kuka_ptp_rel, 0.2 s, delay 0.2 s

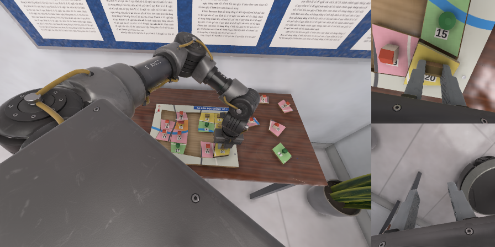R joints 96 71 -123 108 -63 -6 -141, 400 -498 882, 0 0 -100, -100 6 0, 44. L joints 78 14 -109 100 -70 -15 31, 441 104 815, 0 0 -100, 59 -81 0, 23. Torso joints 788. Base. Head 40 57. Camera 104 45 1470, 41 35 -84, 64 -77 0

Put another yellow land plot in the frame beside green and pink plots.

R: PTP_REL {A1 0.02, A2 0.01, A3 0.01, A4 0.06, A5 -0.03, A6 -0.02, A7 0.04}
L: PTP_REL {A1 -1.13, A2 -0.18, A3 -0.38, A4 -1.40, A5 0.82, A6 -0.70, A7 -0.70}
L: GRIP(15.5)
